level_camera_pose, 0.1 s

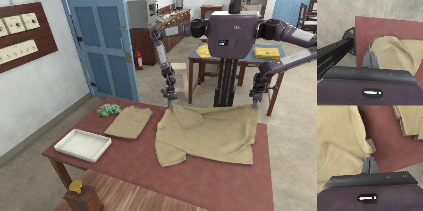R 29 846 1258, -11 96 -24, -74 9 67, 3. L 578 726 1029, 3 100 7, -38 7 -92, 2. Base. Camera 932, -4 55 83, 100 7 0
R507712565489596476426509567003 L645681507503600507462507408002 B500500500

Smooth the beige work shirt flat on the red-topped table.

R509716569490597478426508567000 L646685511503600509462510408002
